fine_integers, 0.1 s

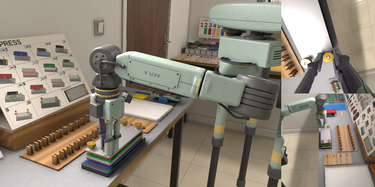R 728 -28 934, 0 0 -100, -21 98 0, 24. Base. Camera 1034 572 1306, -54 -78 -31, -83 56 3
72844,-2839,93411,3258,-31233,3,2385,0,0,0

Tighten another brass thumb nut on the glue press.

72846,-2837,93412,-5179,-30971,-4,1204,1,-1,-1
